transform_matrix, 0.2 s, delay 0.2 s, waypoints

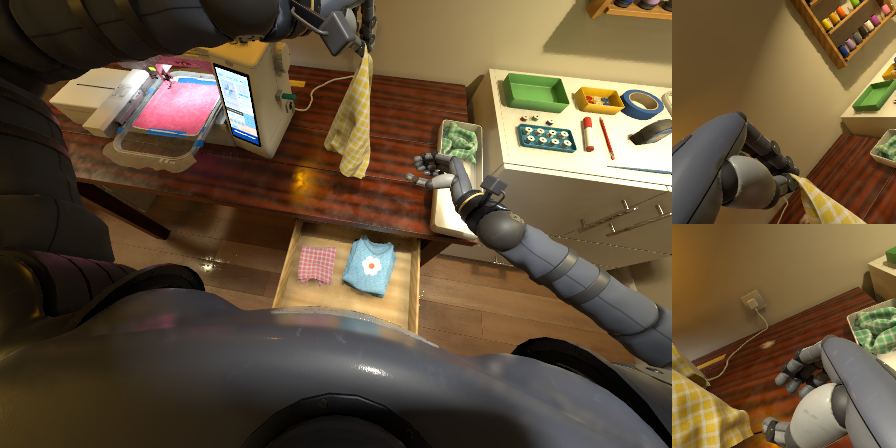R 486 -109 361, 31 86 -40, 95 -31 7, 34, tips 15 22 124, 21 71 125, 4 71 125, -13 72 122, -27 74 109. L 534 45 583, 44 -27 -85, -73 44 -52, 0, tips 15 -42 125, 21 -51 126, 6 -49 126, -12 -47 121, -28 -49 109. Base. Camera 109 11 802, 41 8 -91, 19 -98 0
right matrix: 0.061 0.948 0.311 0.486 0.406 -0.308 0.860 -0.109 0.912 0.074 -0.404 0.361; gripper: 0.034; thumb: 0.015 0.022 0.124; index: 0.021 0.071 0.125; middle: 0.004 0.071 0.125; ring: -0.013 0.072 0.122; little: -0.027 0.074 0.109
left matrix: -0.520 -0.730 0.444 0.534 -0.854 0.443 -0.271 0.045 0.001 -0.520 -0.854 0.583; gripper: 0.000; thumb: 0.015 -0.042 0.125; index: 0.021 -0.051 0.126; middle: 0.006 -0.049 0.126; ring: -0.012 -0.047 0.121; little: -0.028 -0.049 0.109
base: 0.000 0.000 0.000

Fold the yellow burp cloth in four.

right matrix: 0.122 0.932 0.340 0.484 0.321 -0.361 0.876 -0.108 0.939 0.002 -0.343 0.351; index: 0.021 0.072 0.125; middle: 0.004 0.072 0.125; ring: -0.013 0.072 0.121; little: -0.028 0.073 0.109
left matrix: -0.520 -0.730 0.444 0.535 -0.854 0.444 -0.270 0.045 0.000 -0.520 -0.854 0.583; thumb: 0.021 -0.080 0.104; index: 0.019 -0.028 0.115; middle: 0.005 -0.038 0.120; ring: -0.012 -0.047 0.122
